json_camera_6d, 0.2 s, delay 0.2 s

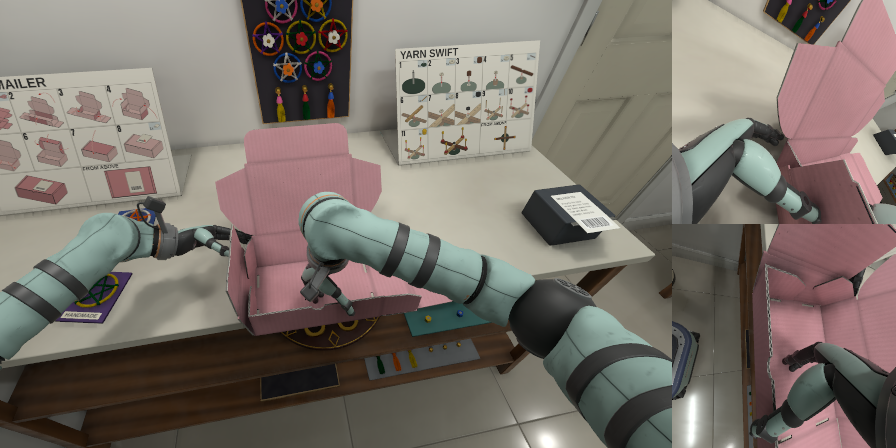R -6 141 561, 41 80 45, -65 -8 75, 80, tips 13 -6 103, 19 86 105, 3 87 105. L -184 42 607, 95 30 5, -2 24 -97, 81, tips 12 12 103, 17 -89 104, 4 -90 105. Base. Head 0 35. Camera 1317, 0 -70 -72
{"right": {"position": [-0.006, 0.141, 0.561], "rotation": [-0.637, 0.598, -0.487, -0.654, -0.084, 0.752], "gripper": 0.080, "thumb": [0.013, -0.006, 0.103], "index": [0.019, 0.086, 0.105], "middle": [0.003, 0.087, 0.105]}, "left": {"position": [-0.184, 0.042, 0.607], "rotation": [0.309, -0.922, -0.234, -0.023, 0.239, -0.971], "gripper": 0.081, "thumb": [0.012, 0.012, 0.103], "index": [0.017, -0.089, 0.104], "middle": [0.004, -0.090, 0.105]}, "base": [0.000, 0.000, 0.000], "head": [-0.002, 0.616]}

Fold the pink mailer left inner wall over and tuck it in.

{"right": {"position": [-0.003, 0.146, 0.566], "rotation": [-0.635, 0.598, -0.488, -0.645, -0.063, 0.762], "gripper": 0.080, "thumb": [0.014, -0.005, 0.103], "index": [0.018, 0.089, 0.104], "middle": [0.002, 0.102, 0.103]}, "left": {"position": [-0.158, 0.053, 0.590], "rotation": [0.311, -0.926, -0.214, -0.026, 0.217, -0.976], "gripper": 0.081, "thumb": [0.014, 0.009, 0.103], "index": [0.017, -0.089, 0.104], "middle": [0.004, -0.090, 0.105]}, "base": [0.000, 0.000, 0.000], "head": [-0.002, 0.616]}
